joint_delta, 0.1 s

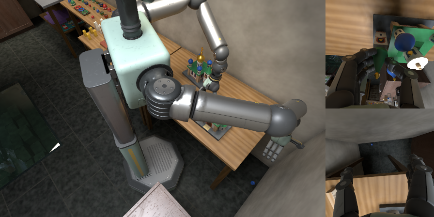R joints 86 37 -125 64 -57 1 -79, 622 -421 916, 8 -19 -98, -93 -36 -1, 126, tips 0 -76 145, 23 74 147, 0 74 147, -23 74 147. L joints 99 4 -128 97 -45 18 -65, 412 -21 968, -24 -10 -97, 38 -93 0, 24, tips 0 20 144, 23 -15 145, 0 -22 147, -23 -15 146. Torso joints 893. Base. Camera -33 -574 1865, 16 54 -82, 93 -36 -5

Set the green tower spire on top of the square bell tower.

R500500500499500501499500t500500500i500500500m500500500r500500500 L493475496462484538496485t500493498i500500500m500509497r500499500 B500500500
